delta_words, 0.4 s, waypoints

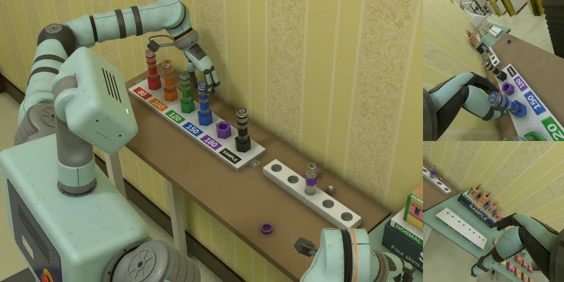R 207 908 633, 0 100 0, 82 0 57, 81, tips 13 -10 103, 18 89 104, 3 90 105. L -78 1111 1420, -1 100 0, -79 -1 62, 31, tips 13 -17 105, 20 -61 106, 6 -61 105. Base. Camera 1237, -3 67 74, 100 5 0

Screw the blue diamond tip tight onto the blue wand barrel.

R right 0 tipaway 0 L right 0 tipaway 1 ccw 45 open 2t500501500i500499500m500499500 B500500500
